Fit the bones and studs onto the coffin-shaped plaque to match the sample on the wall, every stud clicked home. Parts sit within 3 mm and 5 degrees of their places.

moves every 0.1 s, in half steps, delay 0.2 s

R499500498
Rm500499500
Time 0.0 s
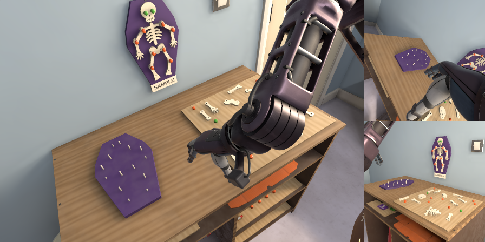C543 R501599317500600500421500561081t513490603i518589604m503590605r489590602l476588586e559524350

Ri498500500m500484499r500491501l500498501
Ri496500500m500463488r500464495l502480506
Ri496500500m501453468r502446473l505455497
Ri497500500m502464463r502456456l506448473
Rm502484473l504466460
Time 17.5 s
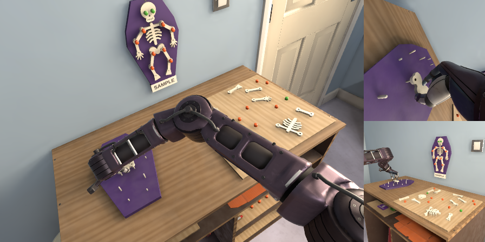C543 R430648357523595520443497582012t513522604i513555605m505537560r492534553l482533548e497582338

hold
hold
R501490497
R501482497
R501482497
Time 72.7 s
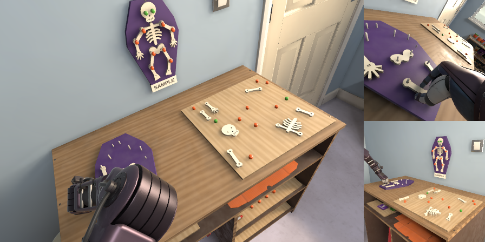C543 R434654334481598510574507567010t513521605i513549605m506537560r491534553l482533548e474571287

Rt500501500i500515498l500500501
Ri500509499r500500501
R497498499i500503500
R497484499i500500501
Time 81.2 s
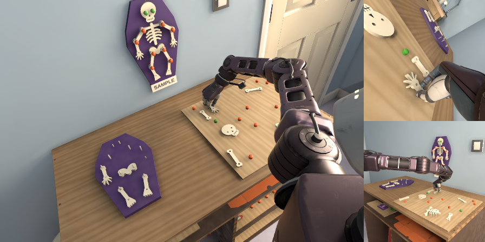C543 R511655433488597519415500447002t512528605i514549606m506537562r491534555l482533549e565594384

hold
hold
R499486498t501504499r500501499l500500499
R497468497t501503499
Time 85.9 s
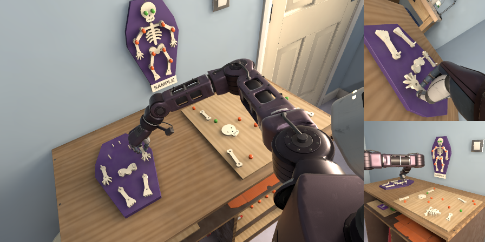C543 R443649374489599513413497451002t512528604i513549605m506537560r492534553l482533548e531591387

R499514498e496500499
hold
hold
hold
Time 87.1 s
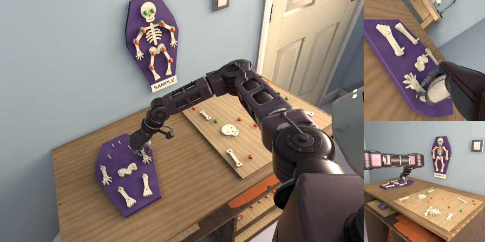C543 R442654374490599512413497452008t512524605i513553606m506537560r492534553l482533548e529591387

Ri501520499l501500501
Rm499500501
hold
Rt500499500
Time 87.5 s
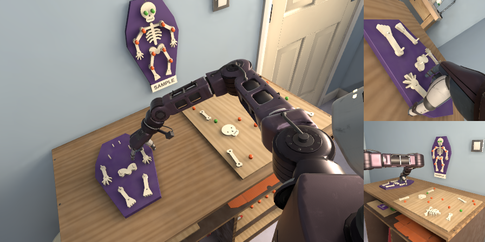C543 R442654374490599512413497452054t513495604i512585605m506537562r492534555l482533549e529591387

R501496497
R501484497
R501466497
R506446498
R518434503500502500500
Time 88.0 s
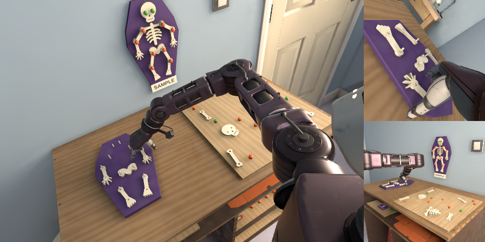C543 R442653374490599512413497452056t513493604i513586605m505537562r492534555l482533550e530591387

R553438515497508499500
R591452524495512497500
R623470533492514496500
R632486534492514496500
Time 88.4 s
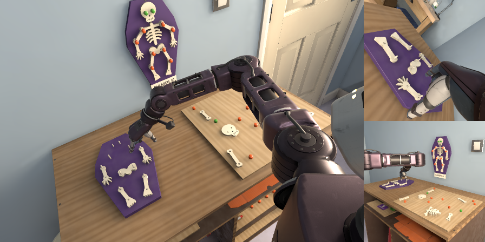C543 R446642375490599512412497453056t513493604i513586605m505537562r492534555l482533550e536589388

R635496535492516496500e631498478
R635500535492516496500e628500468
R633500536492516496500e623504457
R633500536492516494500e614500450
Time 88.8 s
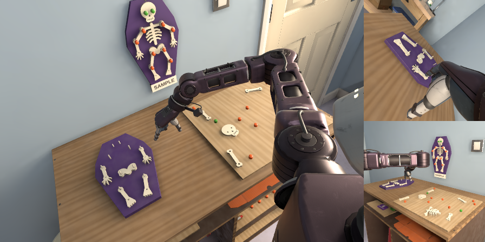C543 R471638382493599508407496463056t513493604i513586605m505537562r492534555l482533550e561587386

R635502535494516494500e606502444
R635504535494516494500e598502438
R630514535494516494500e585508436
R621526533494516494500
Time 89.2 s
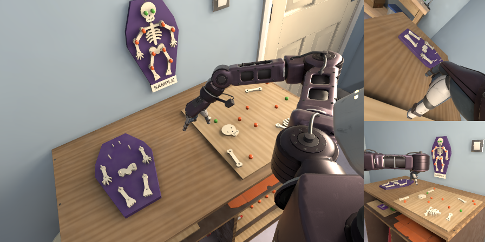C543 R501638390496600504403497475056t513493604i513586605m505537562r492534555l482533550e589587373

R591540524494512495500
R557546516
R523534507
R506516500
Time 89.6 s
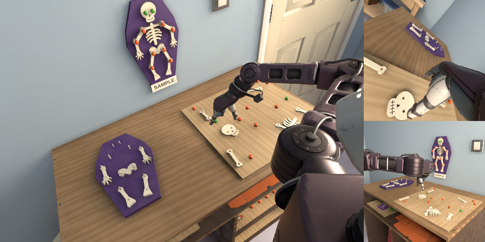C543 R521642395499600500401499483056t513493604i513586605m505537562r492534555l482533550e598589365

R499504498
hold
hold
hold
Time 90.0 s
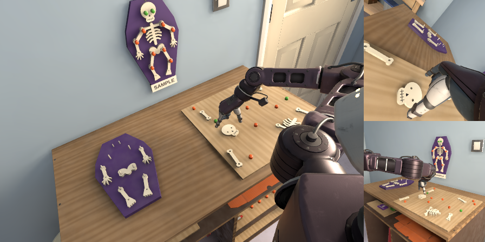C543 R524647396500600500401500484056t513493604i513586605m505537562r492534555l482533550e599591363

hold
R495500497
hold
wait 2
R500512500t500506500i500495500
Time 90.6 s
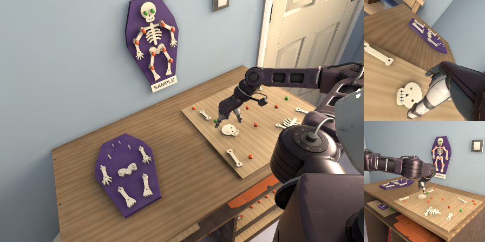C543 R524647396500600500401500484056t513493604i513586605m505537562r492534555l482533550e599591364

R503526501499502498500
R503540501t500505500i500496500
R500542500t500505500i500495500
R499530498t500506500i500494500
R499514498
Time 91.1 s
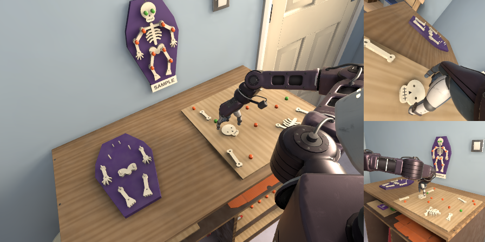C543 R525651396500600500401500485048t513499604i513580605m505537562r492534555l482533550e598592364

Rt500505500i500495500
Rt500504500i500495500
Rt500504500i500495500
Rt500504500i500495500
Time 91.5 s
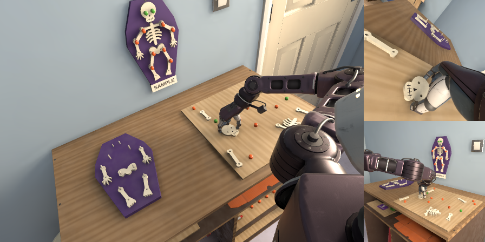C543 R525656397500600500401500485039t513505604i513574605m505537562r492534555l482533550e598593364

Rt500503500i500496500
Rt500507500i500492500m500500497r500500498l500500498
hold
Rt500508500i500492500r500500498
Rt501509500m501500497r500500498l500500498
Rr500500498
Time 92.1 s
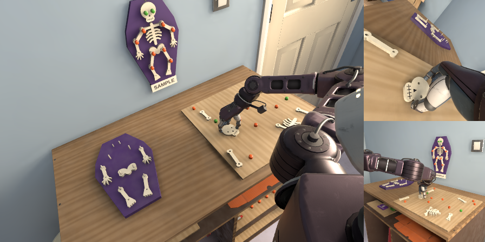C543 R525656397500600500401500485035t512506604i513570605m505537559r492534553l482533548e598593364

Rm500500497r500500498l500500498
R497492499t500507500m500500497r500500498l500501498
R497478499t500506500i501493500r500500498
R493460498i501494500m500500499r500501498
R487442498t500506500m500500501r500501499
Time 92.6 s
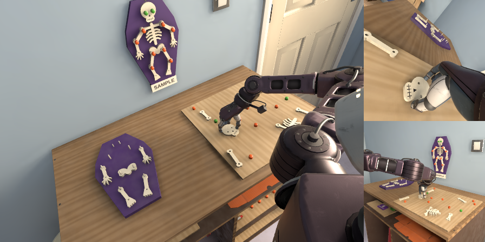C543 R525655397500600500401500485035t513507605i512571606m505537556r492534551l482534546e598593364

R461432497500502500500t500505500
R423430495500506500500i500495500r500500501l500500501
R388446491500510500500m500500501e440478555
R367468489500512500500
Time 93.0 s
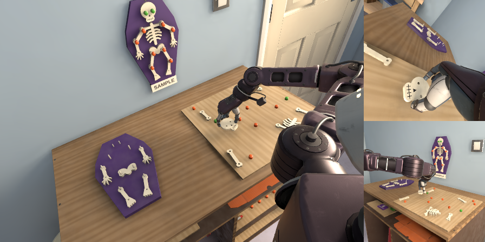C543 R522645396500600500401500485035t513507605i513571606m505537556r492535549l482534545e597589365

R360486489500514500500
R357496490501514502500
R358498490501514502500
R357498490501512502500
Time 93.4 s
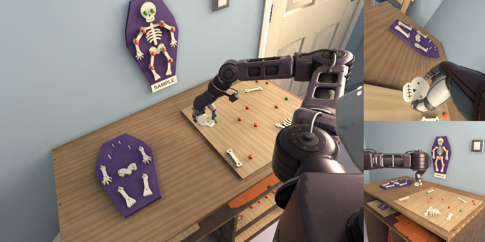C543 R498638395501600499400501493035t513507605i513571606m505537557r492535550l482534546e583584377

R357500490502512499500
R357500490502514499500
R358500490503514501500
R358500490501514502500
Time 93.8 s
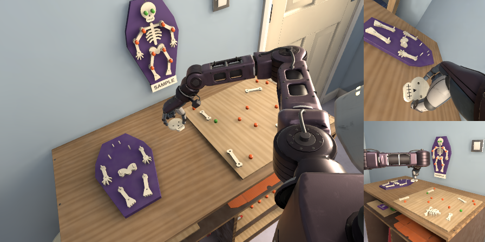C543 R467637394501600499400501502035t513507605i513571606m505537557r492535550l482534546e552586388

R359500492503514501500
R357500492503514501500
R362504493503512501500
R364512492503512501500e361512449
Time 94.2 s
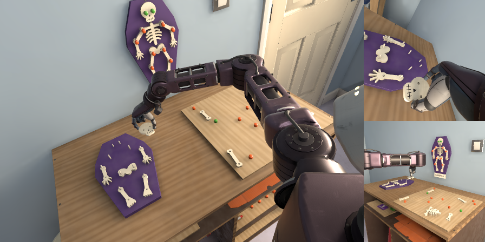C543 R443638392501600498401501510035t513507605i513571606m505537557r492535550l482534546e532589387

R387526493503510501500e380512445
R419536496503508501500
R456536499503506501500
R484524501
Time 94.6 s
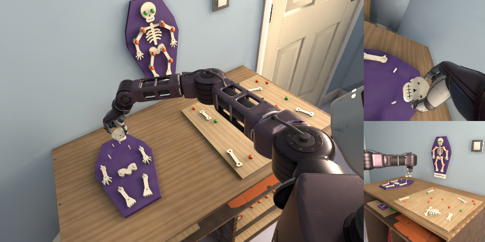C543 R417640390501600498402501518035t513507605i513571606m505537557r492535550l482534546e505592379

hold
hold
R502498499
hold
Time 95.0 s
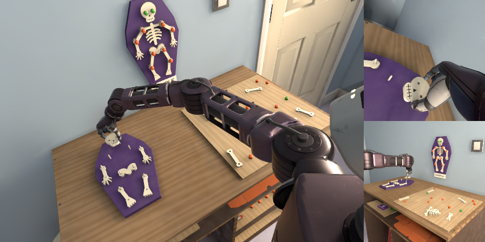C543 R411646390501600498402501521035t513507605i513571606m505537557r492535550l482534546e499594374

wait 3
R504498499
R506496498
hold
hold
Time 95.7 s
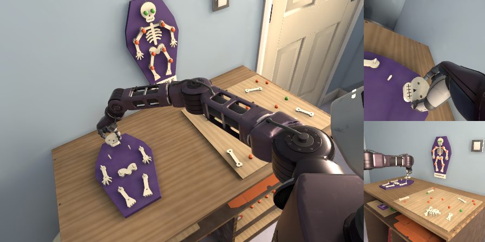C543 R411646391501600499402501521035t513507605i513571606m505537557r492535550l482534546e499594374

hold
R504508499498500501500
R504516499496500501500
R502522499
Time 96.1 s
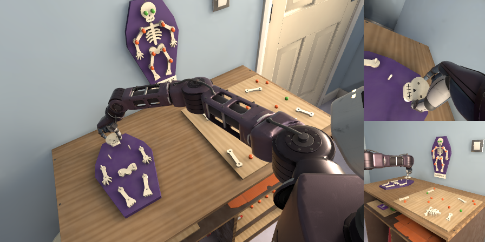C543 R411646391500600499402501520035t513507605i513571606m505537557r492535550l482534546e499594375

R501520497
R501516497
R501510497
R501504497
